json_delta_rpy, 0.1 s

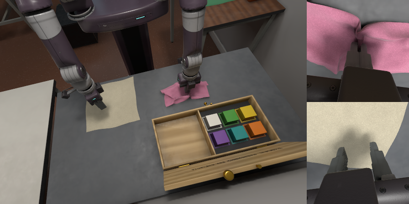R 443 -199 872, 0 0 -100, 95 31 0, 42. L 437 223 795, 0 1 -100, -2 -100 -1, 4. Base. Camera 826 37 1475, -47 0 -88, 20 97 -10

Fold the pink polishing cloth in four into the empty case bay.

{"left": {"position": {"x": -0.6, "y": -0.1, "z": 7.1}, "grip": 0.00}}
